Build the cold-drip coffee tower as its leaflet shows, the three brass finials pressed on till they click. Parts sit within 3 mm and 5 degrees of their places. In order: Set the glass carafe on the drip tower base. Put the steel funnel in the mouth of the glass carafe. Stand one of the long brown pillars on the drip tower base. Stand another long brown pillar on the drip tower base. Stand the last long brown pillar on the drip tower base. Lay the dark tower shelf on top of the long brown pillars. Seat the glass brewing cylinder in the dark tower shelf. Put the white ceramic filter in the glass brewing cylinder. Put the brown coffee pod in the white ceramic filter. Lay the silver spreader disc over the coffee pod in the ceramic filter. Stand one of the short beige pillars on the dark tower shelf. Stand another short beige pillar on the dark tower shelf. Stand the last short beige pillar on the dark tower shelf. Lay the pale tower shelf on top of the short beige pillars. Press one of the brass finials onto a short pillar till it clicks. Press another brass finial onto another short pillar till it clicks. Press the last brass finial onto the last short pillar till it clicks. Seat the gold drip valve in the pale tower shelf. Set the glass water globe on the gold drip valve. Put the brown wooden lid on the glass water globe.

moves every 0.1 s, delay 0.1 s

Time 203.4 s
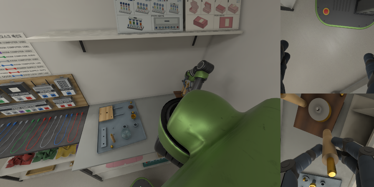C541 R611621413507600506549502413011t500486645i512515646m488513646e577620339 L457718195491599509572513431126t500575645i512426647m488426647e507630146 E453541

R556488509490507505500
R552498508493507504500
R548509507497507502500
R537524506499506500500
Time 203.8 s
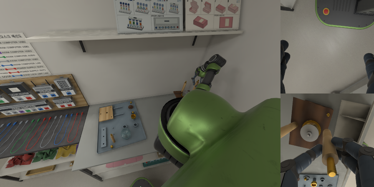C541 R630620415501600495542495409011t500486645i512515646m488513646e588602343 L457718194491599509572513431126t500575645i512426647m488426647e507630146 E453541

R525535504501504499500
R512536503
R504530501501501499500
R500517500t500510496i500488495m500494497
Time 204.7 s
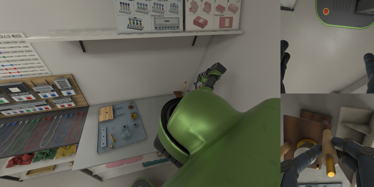C541 R637634417501600496538495408012t500485645i512515646m488513645e589604341 L457718195491599509572513431126t500575645i512426647m488426647e507630146 E453541

hold
R498498499
R497498499
hold
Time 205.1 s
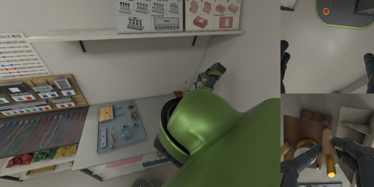C541 R637634417501600496538495408012t500485645i512515646m488513646e589604341 L457718195491599509572513431126t500575645i512426647m488426647e507630146 E453541

hold
hold
hold
R499501499
R498502499500500501500
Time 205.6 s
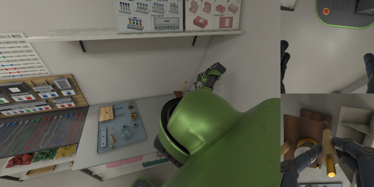C541 R637634417501600496538495408012t500485645i512515646m488513646e589604341 L457718195491599509572513431126t500575645i512426647m488426647e507630146 E453541

R498503499
R499503499
R499503499
R499503499
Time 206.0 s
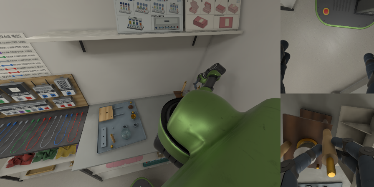C541 R637635417500600496538496408012t500485645i512515646m488513646e589604341 L457718195491599509572513431126t500575645i512426647m488426647e507630146 E453541

R499503499
R499504499
R499505499
R499505499
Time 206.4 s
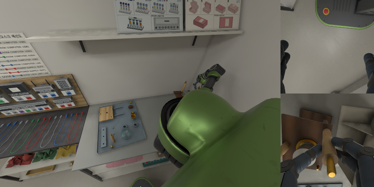C541 R637637417500600496538496408012t500485645i512515646m488513646e589605340 L457718195491599509572513431126t500575645i512426647m488426647e507630146 E453541

R499505499
R499505499
R499504499
R499503499
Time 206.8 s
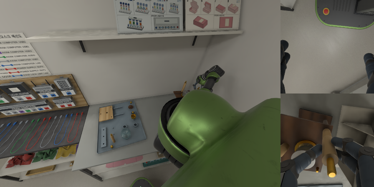C541 R637639416500600496538496408012t500485645i512515646m488513646e588606340 L457718195491599509572513431126t500575645i512426647m488426647e507630146 E453541

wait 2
Rt500506498i500492497m500497499
Rt500502499i500497499m500499499
Rt500499500i500501500m500501500
Rt500498500i500502500m500502500
Rt500497500i500503500m500504500
Rt500496500i500504500m500505500
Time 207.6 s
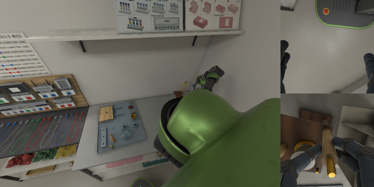C541 R637640416500600496538496408016t500483645i512517647m488514646e588607340 L457718195491599509572513431126t500575645i512426647m488426647e507630146 E453541

Rt500491500i500508500m500510500
Rm500508501
Rt500495501
Rt500498501
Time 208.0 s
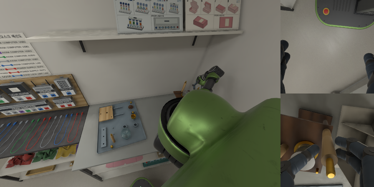C541 R637640416500600496538496408031t500475645i512524647m488523646e588607340 L457718195491599509572513431126t500575645i512426647m488426647e507630146 E453541

R499497499
R499488499m500501500
R499477499
R499463500
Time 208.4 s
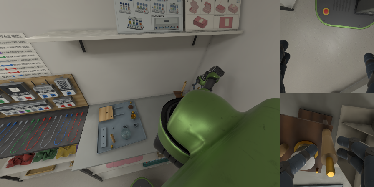C541 R637638416500600496538496408034t500474646i512525647m488524647e589605340 L457718195491599509572513431126t500575645i512426647m488426647e507630146 E453541

R498455499t500499500i500501500m500502500
R496456498500499500500
R491463497m500501500
R482478495500497500500
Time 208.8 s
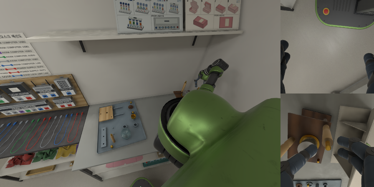C541 R636624416501600496539496408035t500473646i512526647m488526647e590600342 L457718194491599509572513431126t500575645i512426647m488426647e507630146 E453541

R472491493501496500500
R460503490502494499500
R450508487504493497500
R442512484509492495500
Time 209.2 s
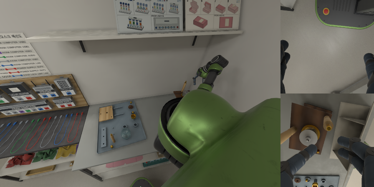C541 R626621414502600498544497410036t500473646i512526647m488526647e584610341 L457718195491599509572513431126t500575645i512426647m488426647e507630146 E453541

R436513482513491493500
R434514481514490493500
R433514481512490494500
R434514481509490496500
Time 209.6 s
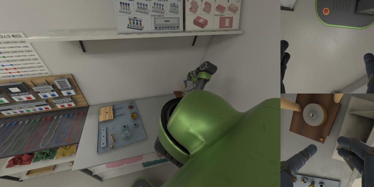C541 R604625408510599513553506416036t500473646i512526647m488526647e570632333 L457718194491599509572513431126t500575645i512426647m488426647e507630146 E453541

R434515482507491498500
R435515482505490499500
R435514482504490500500
R436514481502490500500
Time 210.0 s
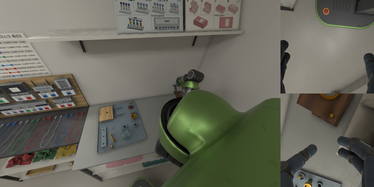C541 R582630403511597523563511423036t500473646i512526647m488526647e558644325 L457718195491599509572513431126t500575645i512426647m488426647e507630146 E453541

R436514480502491501500
R436514479501490501500
R437514478500490502500
R438513477499490502500
